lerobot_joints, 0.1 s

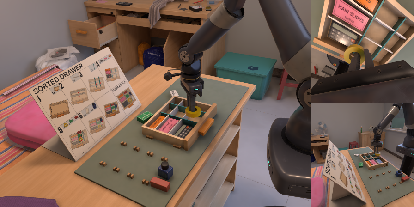R joints 23 43 95 0 42 -53, 452 -169 99, 0 1 -100, 49 -87 -1, 15. Torso joints 512. Base. Camera 284 801 741, 26 -81 -53, -96 -26 -7
{"j1.pos": 23.4, "j2.pos": 43.1, "j3.pos": 95.3, "j4.pos": 0.4, "j5.pos": 42.0, "j6.pos": -53.3, "grip.pos": 14, "t1.pos": 512.1, "forward.pos": 0.0, "left.pos": 0.0, "turn_left.pos": 0.0}

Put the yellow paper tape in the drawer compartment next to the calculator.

{"j1.pos": 27.4, "j2.pos": 45.1, "j3.pos": 93.1, "j4.pos": 0.3, "j5.pos": 41.7, "j6.pos": -54.6, "grip.pos": 10, "t1.pos": 512.1, "forward.pos": -0.2, "left.pos": 0.0, "turn_left.pos": 0.0}
